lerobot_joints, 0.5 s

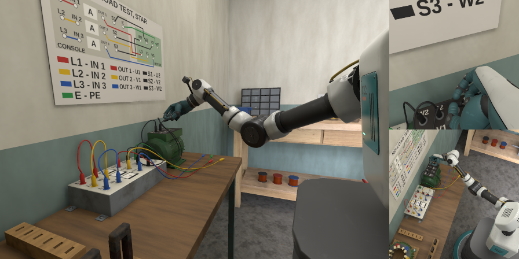R joints 64 22 69 38 -74 35, 740 -329 200, 32 63 -71, 91 -42 4, 0, tips 17 36 106, 18 58 108, 7 45 62, -10 43 55, -22 42 50. Torso joints 246. Base. Camera 176 367 306, 50 -85 -17, -86 -51 -2
{"j1.pos": 63.8, "j2.pos": 21.9, "j3.pos": 69.0, "j4.pos": 37.9, "j5.pos": -73.8, "j6.pos": 35.0, "grip.pos": 0, "thumb_x.pos": 17.5, "thumb_y.pos": 36.4, "thumb_z.pos": 106.2, "index_x.pos": 18.3, "index_y.pos": 58.3, "index_z.pos": 107.7, "middle_x.pos": 6.6, "middle_y.pos": 44.7, "middle_z.pos": 62.2, "ring_x.pos": -9.8, "ring_y.pos": 43.1, "ring_z.pos": 55.3, "little_x.pos": -22.1, "little_y.pos": 42.5, "little_z.pos": 50.3, "t1.pos": 245.7, "forward.pos": 0.0, "left.pos": 0.0, "turn_left.pos": 0.0}

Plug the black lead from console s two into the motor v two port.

{"j1.pos": 64.4, "j2.pos": 20.5, "j3.pos": 65.3, "j4.pos": 38.5, "j5.pos": -69.3, "j6.pos": 38.2, "grip.pos": 0, "thumb_x.pos": 19.2, "thumb_y.pos": 45.5, "thumb_z.pos": 102.0, "index_x.pos": 20.1, "index_y.pos": 49.4, "index_z.pos": 103.7, "middle_x.pos": 6.6, "middle_y.pos": 44.7, "middle_z.pos": 62.1, "ring_x.pos": -10.0, "ring_y.pos": 42.6, "ring_z.pos": 55.8, "little_x.pos": -21.7, "little_y.pos": 42.5, "little_z.pos": 50.2, "t1.pos": 245.7, "forward.pos": 0.0, "left.pos": 0.0, "turn_left.pos": 0.0}
